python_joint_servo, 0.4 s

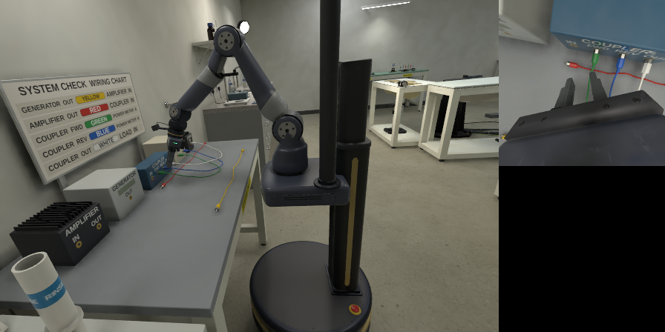R joints 5 36 93 23 33 -50, 573 1 92, 36 18 -91, 46 -89 0, 31. Torso joints 479. Base. Camera 80 922 444, 15 -91 -38, -99 -11 -10
arm.servo_j([0.093, 0.622, 1.614, 0.406, 0.584, -0.870])
arm.gripper.move(0.031)
torso.move(0.479)
base.move(0.000, 0.000, 0.000)

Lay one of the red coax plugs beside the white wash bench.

arm.servo_j([0.122, 0.662, 1.525, 0.472, 0.813, -1.349])
arm.gripper.move(0.052)
